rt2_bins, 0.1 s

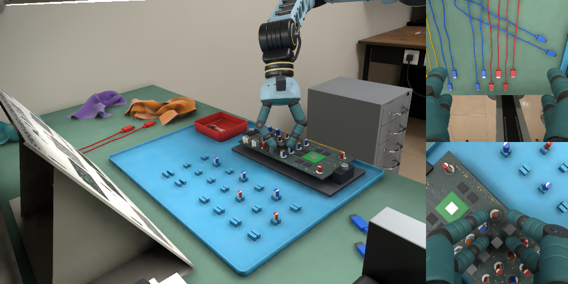R 420 -313 59, 28 31 -91, 73 -69 0, 19, tips 19 -18 131, 19 18 131, -19 18 131, -19 -18 131. L 489 102 266, 0 0 -100, 0 -100 0, 112, tips 19 66 131, 19 -66 131, -19 -66 131, -19 66 131. Base. Camera 890 139 381, -50 -75 -43, -81 58 -9

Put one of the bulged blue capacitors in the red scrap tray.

0 128 128 128 128 128 128 211 128 128 128 128 128 128 128 128 128 128 128 128 128 128 128 128 128 128 0 128 128 128 128 128 128 128 128 128 128 128 128 128 128 128
